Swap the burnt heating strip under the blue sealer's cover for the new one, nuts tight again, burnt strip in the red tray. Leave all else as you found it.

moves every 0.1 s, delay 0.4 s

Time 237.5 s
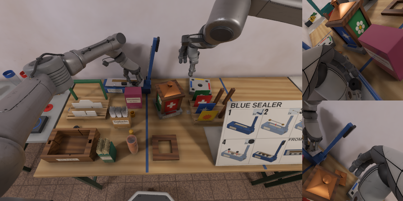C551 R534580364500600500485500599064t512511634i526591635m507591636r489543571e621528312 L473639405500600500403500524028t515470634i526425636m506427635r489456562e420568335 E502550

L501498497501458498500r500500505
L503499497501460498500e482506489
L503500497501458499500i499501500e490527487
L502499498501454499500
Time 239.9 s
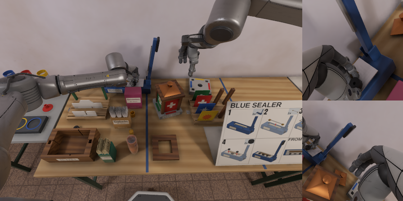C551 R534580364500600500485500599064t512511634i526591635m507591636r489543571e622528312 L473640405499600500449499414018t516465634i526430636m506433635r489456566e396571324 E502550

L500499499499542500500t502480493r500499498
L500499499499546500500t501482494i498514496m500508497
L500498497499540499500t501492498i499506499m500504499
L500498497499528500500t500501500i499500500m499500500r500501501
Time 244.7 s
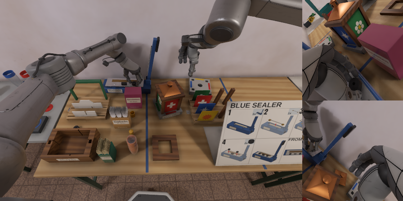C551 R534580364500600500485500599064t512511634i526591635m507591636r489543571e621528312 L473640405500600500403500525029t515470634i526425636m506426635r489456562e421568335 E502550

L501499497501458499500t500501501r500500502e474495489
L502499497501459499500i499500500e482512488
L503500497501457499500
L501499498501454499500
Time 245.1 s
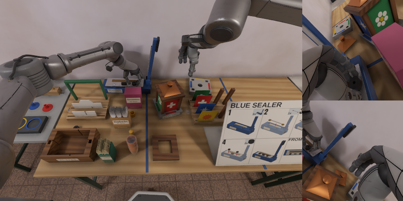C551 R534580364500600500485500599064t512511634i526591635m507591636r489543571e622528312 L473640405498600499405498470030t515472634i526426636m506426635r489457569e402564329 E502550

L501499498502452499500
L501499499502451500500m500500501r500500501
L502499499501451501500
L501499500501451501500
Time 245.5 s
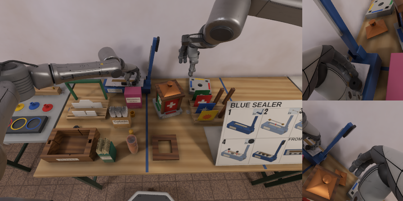C551 R534579364500600500485500599064t512511634i526591635m507591636r489543571e621528312 L473640405499600498441498420031t515473635i525425636m506426635r489457571e396572324 E502550

L501500500501450501500
L501499499500453501500t501496500i500503500m500503500e548513510
L501499498500464501500t501493500i500506500m500506500
L500499498501480502500t502490500i500509500m500509500
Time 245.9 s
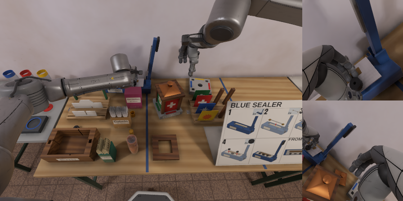C551 R534579364500600500485500599064t512511634i526591635m507591636r489543571e621528312 L474639405501600499508499400031t515473635i525425636m506426636r489457572e406584325 E502550

L499500498500509502500t501494500i500506500m500506500
L498499499500535501500t500497499i500503499m500502499e467490495
L498499499500548500500t501489496i499506497m500504497r500500498
L499499498500550499500t502481494i499510497m500508496r500500497
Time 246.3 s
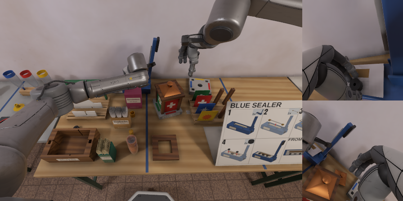C551 R534580364500600500485500599064t512511634i526591635m507591636r489543571e621528312 L474640405501600500562499421023t515468635i525429636m506430636r489457572e420588327 E502550

L499499498500550499500t502477492i498512496m500509496r500500497e465481493
L499498499500550499500t502478492m500509496r500500497
L500499499500549499500t502479493i498513496m500510496r500500497
L500498499500548499500t502479493r500500497
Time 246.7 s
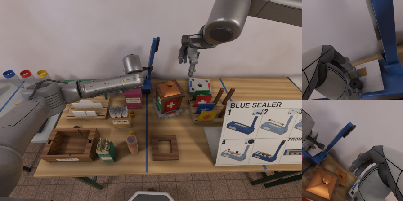C551 R534580364500600500485500599064t512511634i526591635m507591636r489543571e621528312 L474640405499600500517500401019t516467634i526430636m506432635r489457570e405583324 E502550

L500498498499545499500t502479493r500500497
L499499499499541499500t502479493r500499497
L499498499500539499500t502479493r500499497
L500498498500539500500t502479493r500499497
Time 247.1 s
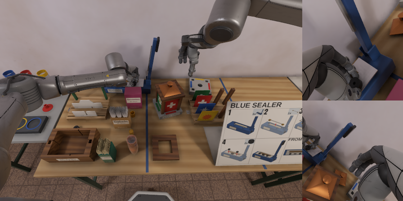C551 R534580364500600500485500599064t512511634i526591635m507591636r489543571e622528312 L473640405499600500447499415018t516465634i526430636m507432635r489457566e396572324 E502550

L500498498500542500500t502479493r500499498
L500498498499546500500t502482494i498512496m499509496
L500498497499540500500t501493498i499505499m500504499
L500498497499527500500t500501500i500499500m501500500r500501501
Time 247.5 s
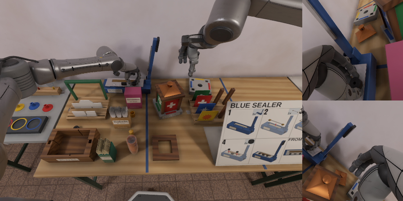C551 R534580364500600500485500599064t512511634i526591635m507591636r489543571e621528312 L473640405499600501406499467018t516465634i526430636m507432635r489455562e401565329 E502550

L499498498500499501500m500499500
L499499498500470501500i500499500e465497490
L497499497501456501500t500499500i500499500m500499500
L498499497501455500500t500501500i500498500m500498500
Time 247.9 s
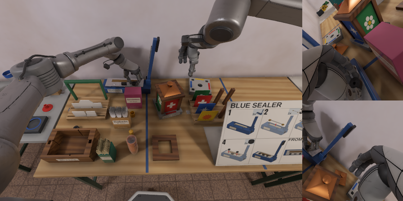C551 R534580364500600500485500599064t512511634i526591635m507591636r489543571e621528312 L473640405500600500402500517019t516466634i526430636m507432636r489455561e419568334 E502550

L500499498501458499500t499505500i500495500m500496499r500500502
L501499498501460498500r500501505e479501490
L503499497501460498500i499497499r500501506e485525486
L503500496501457499500i499501500r500500506e494543484
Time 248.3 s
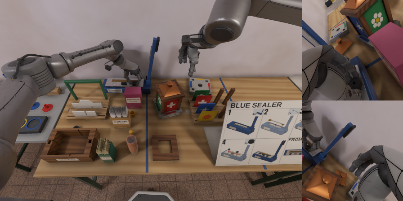C551 R534579364500600500485500599064t512511634i526591635m507591636r489543571e622528312 L473640405498600500403498477024t516468634i526428636m507428636r489456562e403564330 E502550

L502499497502453499500i500502500m500501500r500500504
L502498498502451499500
L503498499502451500500i500501500r500500501
L503498499502451500500r500500501e533523506
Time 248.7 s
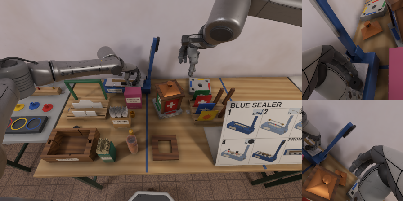C551 R534580364500600500485500599064t512511634i526591635m507591636r489543571e621528312 L473640405499600498433498426032t515472634i526423635m507425635r489457568e396572324 E502550

L503498499502451500500
L502498499501450500500
L502498498501457501500t501496500i500505500m500503500e546510510
L502498498501469501500t501493500i500508500m500507500
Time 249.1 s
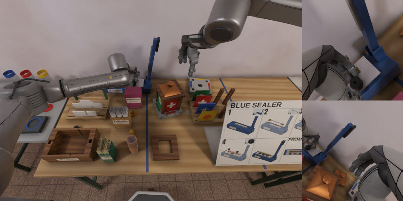C551 R534580364500600500485500599064t512511634i526591635m507591636r489543571e621528312 L473640405500600499497499400031t515473634i526425636m507426635r489457571e405585323 E502550

L502498499501492501500t502490500i500510500m500509500
L501498499501522500500t500498500i500502500
L500499499501542499500t501493498i499505498m500501499r500500499e460488494
L499499498500549499500t501485494i498509496m500503497r500500497
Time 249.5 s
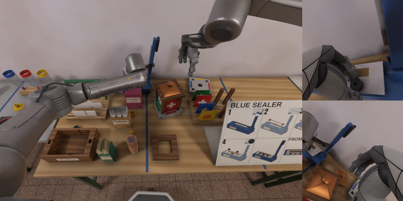C551 R534580364500600500485500599064t512511634i526591635m507591636r489543571e621528312 L473640405500600499559499419026t515470634i526428636m507428635r489457571e420590326 E502550

L499499498500549499500t502478492i498513495m499506496
L500498499500549499500t502480493i498513496r500500497
L500498499500550499500t502480494i498514496m500508497r500500497e475473499
L500498498500550498500t501481494r500500497
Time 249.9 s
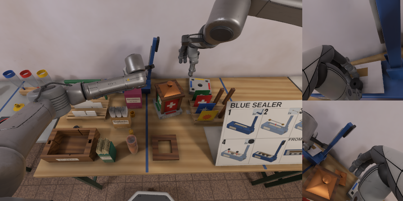C551 R534579364500600500485500599064t512511634i526591635m507591636r489543571e621528312 L474640405499600500528500404020t516467635i526430636m507433635r489457571e408585324 E502550

L500498498500547498500t501481494r500500497
L500498498500543499500t501481493i497515495r500499497
L500498498500540499500t501481493r500499497
L500498499500540499500t501481494r500499497
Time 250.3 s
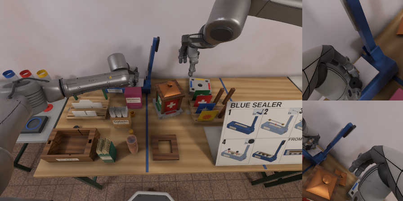C551 R534580364500600500485500599064t512511634i526591635m507591636r489543571e621528312 L473640405498600499457499410018t516465634i526430636m506433634r489457566e397575323 E502550

L500498499499542500500t501482494r500499498
L500498499499546500500t501482494i498516495
L501498497499545499500t500489497i499510498m500505499
L501498496500535499500t500498500i500502500m500501500
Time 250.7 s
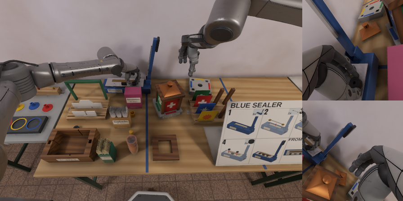C551 R534580364500600500485500599064t512511634i526591635m507591636r489543571e621528312 L473640405499600500412499452018t516465634i526429636m507433634r489456563e400566328 E502550

L501498494500522500500t500501500i499500500m500498500r500501501
L500497494500510501500t500501500
Li500499499m501496500
L499498498500501501500t500500499i500498500
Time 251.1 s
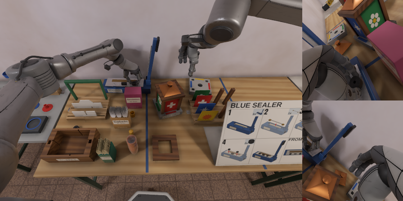C551 R534580364500600500485500599064t512511634i526591635m507591636r489543571e621528311 L473640405501600500401501512017t516465634i526429636m506435634r489455561e418569333 E502550

Lt500503499i500495500m500496500
Li500497500m500496500
Lm500497500
L499499498501492501500t500502501r500500504
